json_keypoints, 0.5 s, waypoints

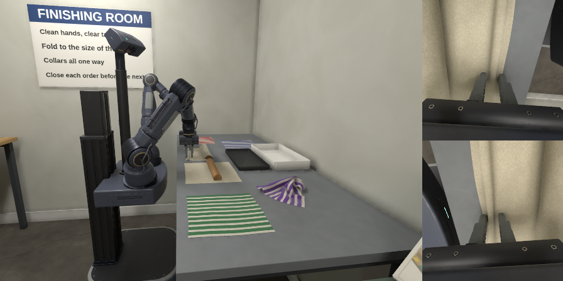R 307 79 13, 0 0 -100, 100 0 0, 20. L 307 239 13, 0 0 -100, -100 0 0, 21. Base. Camera 246 -1209 401, 14 96 -22, 99 -14 1
{"right": {"points": [306.6, 78.9, 133.1, 287.2, 79.0, 13.0, 327.2, 79.0, 13.2]}, "left": {"points": [306.4, 239.3, 133.1, 285.9, 239.1, 13.0, 327.3, 239.3, 13.1]}, "base": [0.0, 0.0, 0.000]}

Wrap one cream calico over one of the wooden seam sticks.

{"right": {"points": [312.1, 78.4, 131.5, 296.6, 78.4, 11.5, 328.6, 78.4, 11.6]}, "left": {"points": [312.0, 240.0, 131.4, 296.2, 239.6, 11.4, 327.6, 239.8, 11.4]}, "base": [0.0, 0.1, 0.000]}
